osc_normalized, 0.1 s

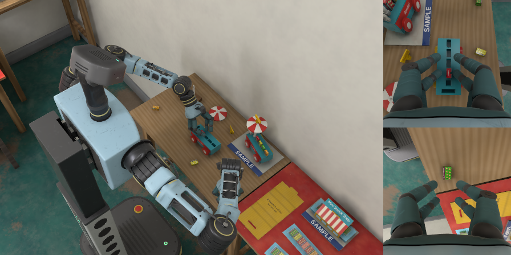R 333 -323 60, 0 0 -100, 97 -25 0, 33, tips 19 -25 131, 19 24 131, -19 24 131, -19 -23 131. L 455 -40 81, 1 -65 -76, -100 -1 -1, 22, tips 19 19 131, 19 -19 131, -19 -19 131, -19 20 131. Base. Camera -230 -840 1578, 35 46 -81, 78 -63 -2

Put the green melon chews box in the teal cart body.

[0.000, 0.000, 0.000, 0.000, 0.000, 0.000, 0.41, 0.000, 0.000, 0.000, 0.000, 0.000, 0.000, 0.000, 0.000, 0.000, 0.000, 0.000, 0.000, 0.005, 0.027, 0.072, 0.000, 0.000, 0.000, 0.53, 0.000, 0.000, 0.000, 0.000, 0.000, 0.000, 0.000, 0.000, 0.000, 0.000, 0.000, 0.000, 0.000, 0.000, 0.000]
